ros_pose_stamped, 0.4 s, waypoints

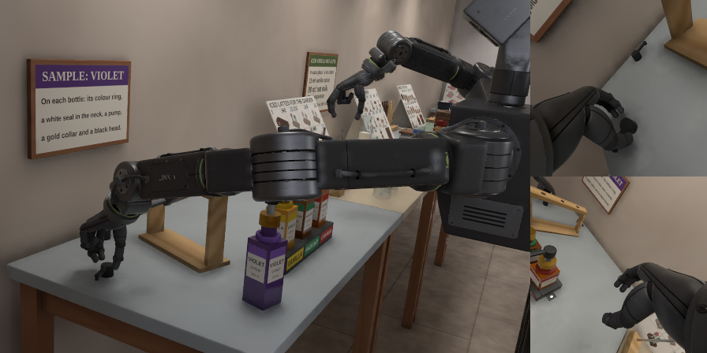R 430 -256 1091, 0 0 -100, 96 27 0, 46, tips 12 10 104, 20 69 105, 5 69 105, -9 33 55, -18 33 50. L 661 354 832, 0 0 -100, -99 16 0, 35, tips 13 -15 104, 20 -63 105, 5 -63 105, -8 -34 56, -18 -33 50. Base. Camera 14 1080 1249, 41 -88 -24, -89 -44 9
right_pose: {position: {x: 0.4299, y: -0.2563, z: 1.0908}, orientation: {x: -0.606, y: -0.796, z: 0.001, w: 0.001}}
right_gripper: {position: 0.0461}
right_thumb: {thumb_x: 0.0124, thumb_y: 0.0099, thumb_z: 0.1044}
right_index: {index_x: 0.0199, index_y: 0.0686, index_z: 0.1052}
right_middle: {middle_x: 0.0048, middle_y: 0.0686, middle_z: 0.1055}
right_ring: {ring_x: -0.0086, ring_y: 0.0334, ring_z: 0.0550}
right_little: {little_x: -0.0177, little_y: 0.0328, little_z: 0.0498}
left_pose: {position: {x: 0.6606, y: 0.3541, z: 0.8315}, orientation: {x: 0.647, y: -0.763, z: 0.001, w: 0.001}}
left_gripper: {position: 0.0352}
left_thumb: {thumb_x: 0.0125, thumb_y: -0.0152, thumb_z: 0.1040}
left_index: {index_x: 0.0200, index_y: -0.0630, index_z: 0.1051}
left_middle: {middle_x: 0.0055, middle_y: -0.0630, middle_z: 0.1046}
left_ring: {ring_x: -0.0080, ring_y: -0.0337, ring_z: 0.0558}
left_little: {little_x: -0.0179, little_y: -0.0332, little_z: 0.0499}
base: {forward: 0.0000, left: 0.0000, turn_left: 0.000}

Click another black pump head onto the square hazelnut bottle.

right_pose: {position: {x: 0.4300, y: -0.2564, z: 1.0907}, orientation: {x: -0.606, y: -0.796, z: 0.001, w: 0.001}}
right_gripper: {position: 0.0464}
right_thumb: {thumb_x: 0.0122, thumb_y: 0.0096, thumb_z: 0.1044}
right_index: {index_x: 0.0201, index_y: 0.0680, index_z: 0.1052}
right_middle: {middle_x: 0.0048, middle_y: 0.0680, middle_z: 0.1055}
right_ring: {ring_x: -0.0087, ring_y: 0.0334, ring_z: 0.0546}
right_little: {little_x: -0.0182, little_y: 0.0331, little_z: 0.0490}
left_pose: {position: {x: 0.6611, y: 0.3538, z: 0.8174}, orientation: {x: 0.650, y: -0.760, z: 0.001, w: 0.001}}
left_gripper: {position: 0.0037}
left_thumb: {thumb_x: 0.0126, thumb_y: -0.0291, thumb_z: 0.1041}
left_index: {index_x: 0.0200, index_y: -0.0493, index_z: 0.1052}
left_middle: {middle_x: 0.0055, middle_y: -0.0494, middle_z: 0.1046}
left_ring: {ring_x: -0.0080, ring_y: -0.0337, ring_z: 0.0554}
left_little: {little_x: -0.0177, little_y: -0.0332, little_z: 0.0499}
base: {forward: -0.0001, left: 0.0000, turn_left: 0.000}
